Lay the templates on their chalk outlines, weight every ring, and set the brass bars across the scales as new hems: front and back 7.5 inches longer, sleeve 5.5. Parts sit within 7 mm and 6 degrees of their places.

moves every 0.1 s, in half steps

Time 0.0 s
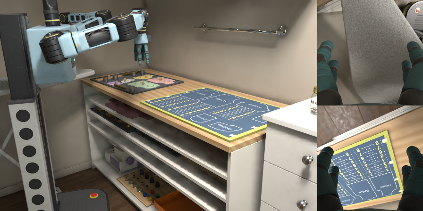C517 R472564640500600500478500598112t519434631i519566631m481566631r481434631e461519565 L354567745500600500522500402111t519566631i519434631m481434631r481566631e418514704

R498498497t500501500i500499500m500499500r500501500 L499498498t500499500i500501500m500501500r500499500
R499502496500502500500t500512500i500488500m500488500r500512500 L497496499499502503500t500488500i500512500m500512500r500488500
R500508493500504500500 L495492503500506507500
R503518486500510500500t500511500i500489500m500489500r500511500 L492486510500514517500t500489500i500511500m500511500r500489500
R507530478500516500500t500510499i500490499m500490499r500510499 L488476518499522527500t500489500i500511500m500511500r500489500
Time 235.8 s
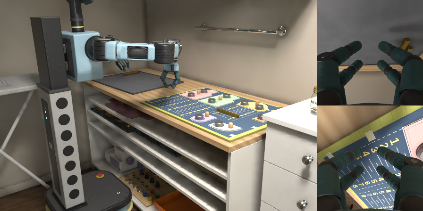C517 R507605670488599499599512512022t518481631i519519631m481519631r481481631e500549596 L431602805537588529441498581025t519520631i519479631m481479631r481521631e338549765

L464496639510492483500
L468496626509492484500
L476496596505494487500
L484496565505496489500
L493498532
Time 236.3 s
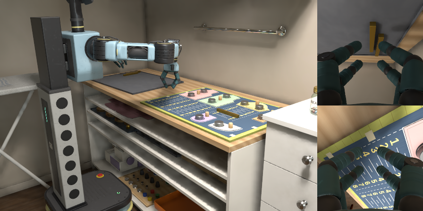C517 R507605671488599499599512512022t518481631i519519631m481519631r481481631e500549596 L425602828544583535437501578025t519520631i519479631m481479631r481521631e338550765

hold
hold
hold
hold
hold
L501498494
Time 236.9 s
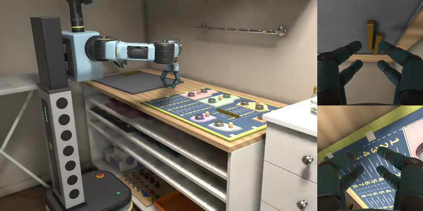C517 R507605670488599499599512512022t518481631i519519631m481519631r481481631e500549596 L425602829545582536437500578025t519520631i519479631m481479631r481521631e338550765

L503498493
hold
hold
hold
L510530508e520504508
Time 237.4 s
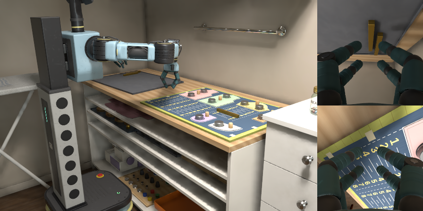C517 R507605670488599499599512512022t518481631i519519631m481519631r481481631e500549596 L425602829545582536437500578025t519520631i519479631m481479631r481521631e338550765

L521562520
L530576526501502502500
L529570524
L520550515
L509532506
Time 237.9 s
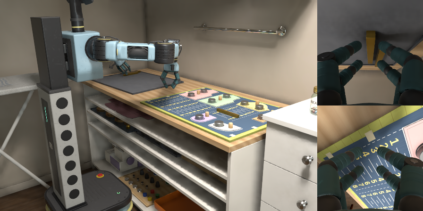C517 R507605671488599499599512512022t518481631i519519631m481519631r481481631e500549596 L431616834544583535438500578025t519520631i519479631m481479631r481521631e347554767

hold
hold
hold
Lt500496500i500505500m500505500r500495500
L499500498
Lt500496500i500505500m500505500
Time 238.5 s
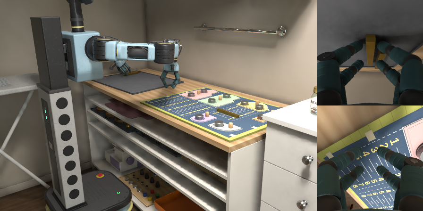C517 R507605670488599499599512512022t518481631i519519631m481519631r481481631e500549596 L431618834544583535438500578019t519518631i519482631m481482631r481518631e348555768

Lt500496500i500505500m500505500r500495500
Lt500496500i500505500m500505500r500495500
Lt500496500i500505500m500505500
Lt500496500i500505500m500505500r500495500
Lt500492497i500514494m500512495r500488495
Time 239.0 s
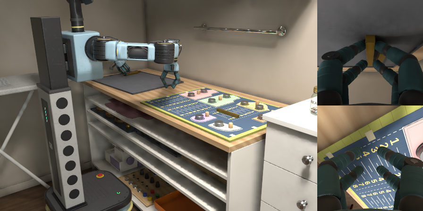C517 R507605670488599499599512512022t518481631i519519631m481519631r481481631e500549596 L431618834544582535438500578011t519514631i519486632m481488631r481512631e348555768

Lt500484492i500526486m500523487r500477487
Lt500480489i500531480m500526483r500474483
Lt500487493i500523488m500515491r500485491
Lt500493497i500513494m500506497r500495497
hold
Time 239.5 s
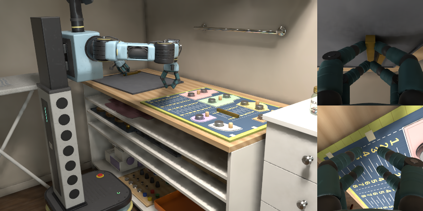C517 R507605670488599499599512512022t518481631i519519631m481519631r481481631e500549596 L431618834544583535438500578008t519513630i519488631m481495628r481506628e348555768

Li500514493m500507496r500493496
Lt500491497i500515493m500508496r500491496
Li500516493
Lt500490496m500509496
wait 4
L497496492498500501500
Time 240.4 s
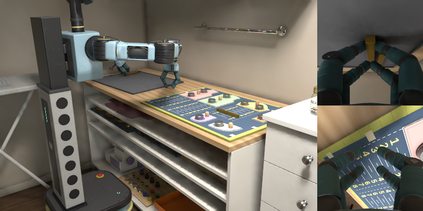C517 R507605670488599499599512512022t518481631i519519631m481519631r481481631e500549596 L431618834544582535438500578008t519513630i519488631m481495628r481506628e348555768

L491494484497500502500
L485494471495500506500
L478496457492500510500
L474498448490500514500
L472500442489500515500i500517492m500510495r500490495
